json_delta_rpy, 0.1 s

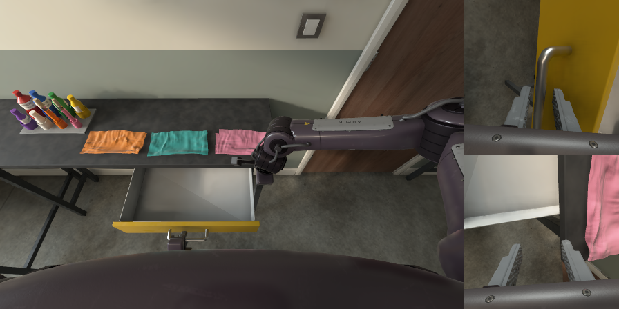R 459 -98 928, 31 0 -95, 95 1 31, 50. L 264 178 763, 64 0 -77, 77 0 64, 28. Base. Head 0 57. Camera 123 0 1569, 54 0 -84, 0 -100 0

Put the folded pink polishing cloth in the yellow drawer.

{"right": {"position": {"x": 2.0, "y": -1.1, "z": -0.4}, "rotation": {"roll": 0.0, "pitch": 0.3, "yaw": 0.0}}, "left": {"position": {"x": -1.6, "y": -0.1, "z": 2.3}}}
